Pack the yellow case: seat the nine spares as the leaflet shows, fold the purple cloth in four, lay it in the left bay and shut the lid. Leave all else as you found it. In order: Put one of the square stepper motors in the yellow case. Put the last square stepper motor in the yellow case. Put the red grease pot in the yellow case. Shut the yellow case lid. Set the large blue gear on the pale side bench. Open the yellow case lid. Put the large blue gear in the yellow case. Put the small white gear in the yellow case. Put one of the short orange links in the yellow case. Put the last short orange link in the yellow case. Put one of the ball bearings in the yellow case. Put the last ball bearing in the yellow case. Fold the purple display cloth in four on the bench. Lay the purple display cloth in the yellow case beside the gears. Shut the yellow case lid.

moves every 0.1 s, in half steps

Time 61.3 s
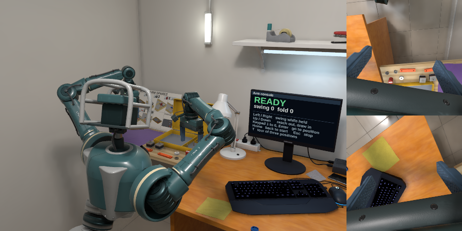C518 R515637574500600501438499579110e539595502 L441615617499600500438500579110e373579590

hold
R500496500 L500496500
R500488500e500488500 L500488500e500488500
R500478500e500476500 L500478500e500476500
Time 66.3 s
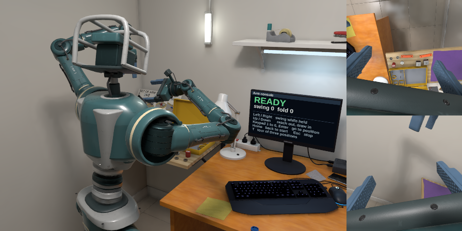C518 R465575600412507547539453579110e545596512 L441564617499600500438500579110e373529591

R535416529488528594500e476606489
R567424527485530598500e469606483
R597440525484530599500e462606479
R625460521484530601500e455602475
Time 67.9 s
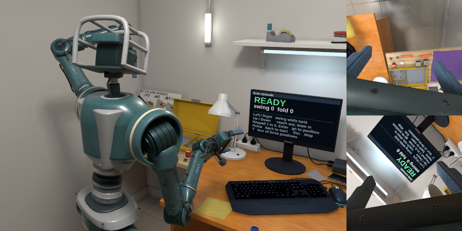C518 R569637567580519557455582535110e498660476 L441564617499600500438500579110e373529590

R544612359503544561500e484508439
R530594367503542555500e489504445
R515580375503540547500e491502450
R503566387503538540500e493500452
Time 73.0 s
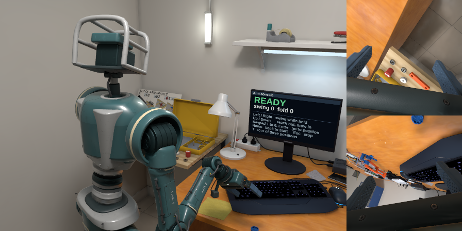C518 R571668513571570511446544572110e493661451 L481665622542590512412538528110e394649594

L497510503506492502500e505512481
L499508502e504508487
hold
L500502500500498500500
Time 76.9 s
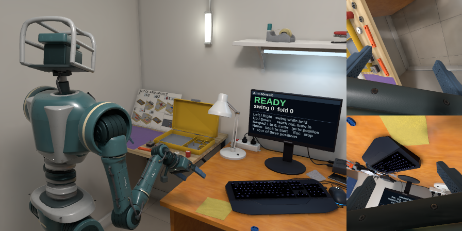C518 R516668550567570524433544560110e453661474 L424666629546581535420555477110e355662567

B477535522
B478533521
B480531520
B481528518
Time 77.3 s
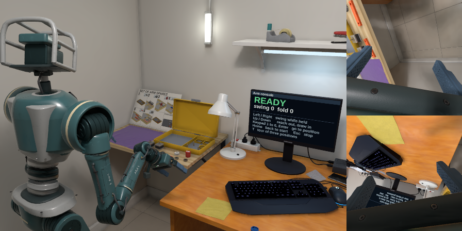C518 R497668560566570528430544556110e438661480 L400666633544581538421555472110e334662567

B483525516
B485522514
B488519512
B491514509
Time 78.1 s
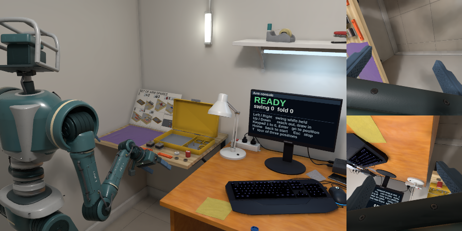C518 R481668568564570531427544552110e425661485 L380665635542581540423555468110e316662566

B513502504
B522505508
B530507511
B537509513
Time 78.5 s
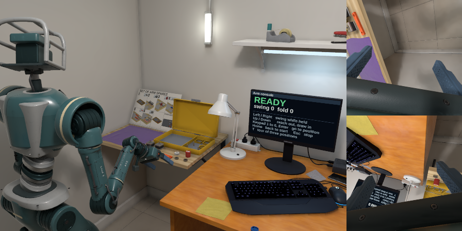C518 R483668581563570533425544550110e429661495 L381665645541581541424555466110e318662573

B544510516
B550512518
B555513520
B559514521
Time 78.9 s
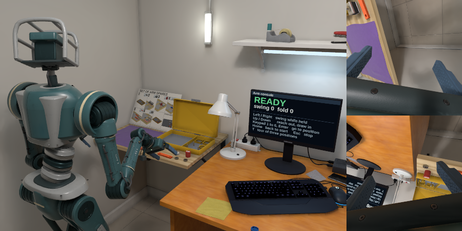C518 R488668610561570537423544546110e438661519 L382665668538581544426555462110e323662592

B563515523
B565516524
B567516525
B568516524
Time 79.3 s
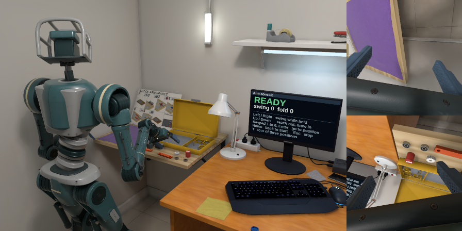C518 R491668648558570541419544540110e448661553 L382666698535582546429555457110e328662616

B567516524
B565516524
B562515523
B559514521
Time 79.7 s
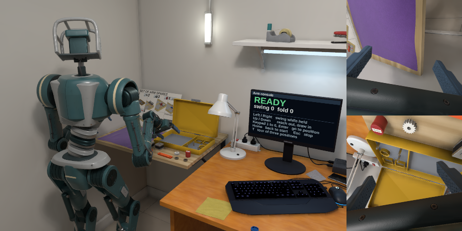C518 R492668684555570545417544534110e456661587 L379666727532582548432555452110e331662642

B555513520
B550512518
B544510516
B537508514
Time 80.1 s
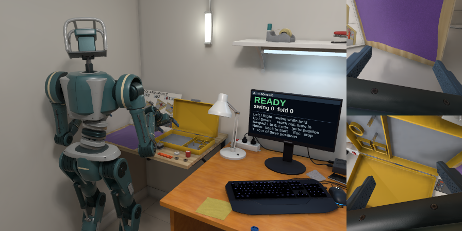C518 R491668712553570548415544530110e460661614 L375666748529582550435555448110e333662662

B530507511
B522505508
B514503505
hold
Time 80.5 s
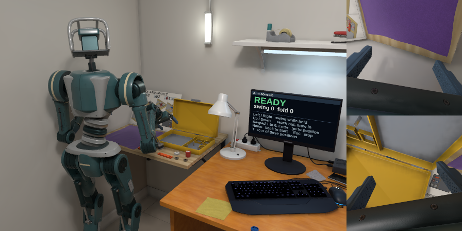C518 R490668723552570549414544528110e461661627 L374666757528582551436555447110e333662671

hold
hold
hold
hold
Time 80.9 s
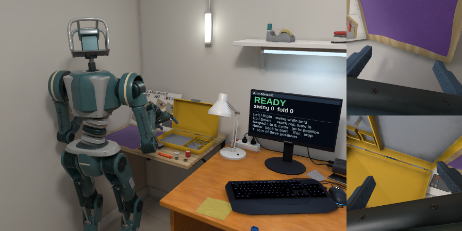C518 R490668722552570549414544528110e461661626 L374666756528582551436555447110e333662671

hold
hold
R474510495497506512460
R445524490493514525460
R415534486488520536461
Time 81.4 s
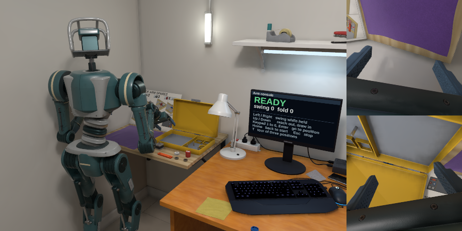C518 R484671721547576545412536531096e456661629 L374666756528582551436555447110e333662671

R395544481485524546500
R387546480484526549500e438502528
R387544480484526548500e477500521
R409534484487522540500e502500513
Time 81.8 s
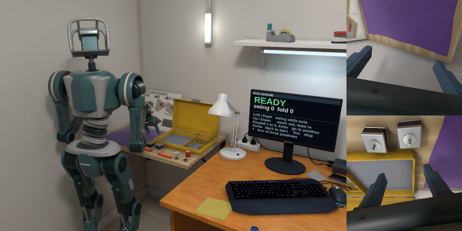C518 R459680717525593528412509546066e444662634 L374666756528582551436555447110e333662671

R435526488490516528500e512500510
R467514493494508515500e509500505
R490504497e503500503
R500500500499500502500e502498501
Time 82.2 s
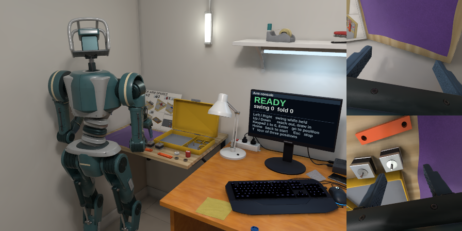C518 R451684715514596522415500552066e445662635 L374665756528581551436555447110e333662671

hold
R500500500500498500490
R502502501500484500500
R504502499500468500500
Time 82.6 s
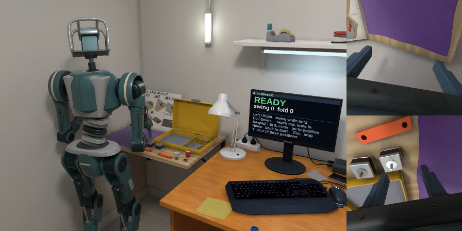C518 R451684715512597523412500548056e446662635 L374666756528582551436555447110e333662671

R507500498500458500500
R505500495500452500500
R505502495500448500500
R507502496500448500500
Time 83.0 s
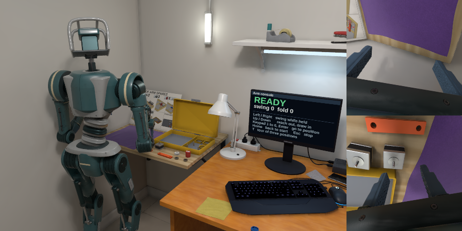C518 R452684714504597526401500514056e456662632 L374666756528581551436555447110e333662671

R507502496500448500500
R505502495500448500500
R505502495500450500500
R505502495500450500500
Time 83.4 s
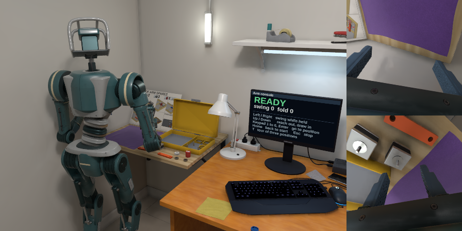C518 R453684714494596525403500475056e467659631 L374666756528581551436555447110e333662671

R508500494498448499500
R508500494498448499500
R506502493500450500500
R506504493500450500500
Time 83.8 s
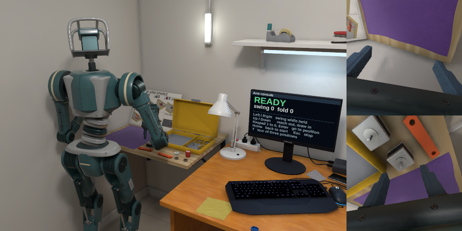C518 R455684713485597521420500440056e477656631 L374666756528581551436555447110e333662671

R508508494500450500500
R508514494500452500500e528488504
R505532495500466500500e511494497
R503548497500482500500
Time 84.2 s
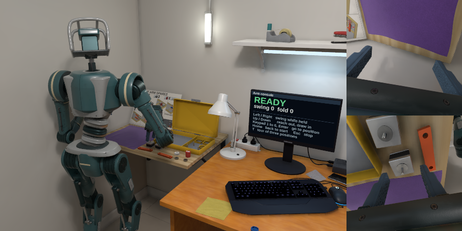C518 R457688711479597515445500417056e483653632 L374665756528581551436555447110e333662671

R501544498
R500532500
R500516500
hold
